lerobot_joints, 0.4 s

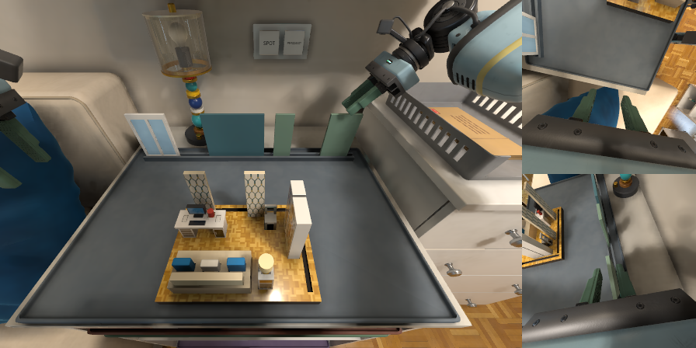R joints 134 31 -90 45 -49 89 -72, 673 -221 178, 0 64 -77, 100 0 0, 26. L joints -25 112 85 111 -69 108 -43, 431 358 197, 1 0 -100, -100 0 -1, 45. Torso joints 317. Base. Head 0 45. Camera 223 0 390, 71 0 -71, 0 -100 0
{"right_j1.pos": 134.1, "right_j2.pos": 31.3, "right_j3.pos": -90.0, "right_j4.pos": 45.2, "right_j5.pos": -48.7, "right_j6.pos": 89.4, "right_j7.pos": -72.2, "right_grip.pos": 24, "left_j1.pos": -25.1, "left_j2.pos": 112.4, "left_j3.pos": 84.9, "left_j4.pos": 111.4, "left_j5.pos": -69.4, "left_j6.pos": 107.8, "left_j7.pos": -43.3, "left_grip.pos": 41, "t1.pos": 317.4, "forward.pos": 0.0, "left.pos": 0.0, "turn_left.pos": 0.0, "pan.pos": 0.0, "tilt.pos": 45.1}

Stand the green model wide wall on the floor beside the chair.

{"right_j1.pos": 131.7, "right_j2.pos": 32.4, "right_j3.pos": -89.9, "right_j4.pos": 47.4, "right_j5.pos": -49.4, "right_j6.pos": 87.0, "right_j7.pos": -73.0, "right_grip.pos": 24, "left_j1.pos": -25.1, "left_j2.pos": 112.3, "left_j3.pos": 84.9, "left_j4.pos": 111.4, "left_j5.pos": -69.4, "left_j6.pos": 107.8, "left_j7.pos": -43.3, "left_grip.pos": 41, "t1.pos": 317.4, "forward.pos": 0.0, "left.pos": 0.1, "turn_left.pos": 0.0, "pan.pos": 0.0, "tilt.pos": 45.0}
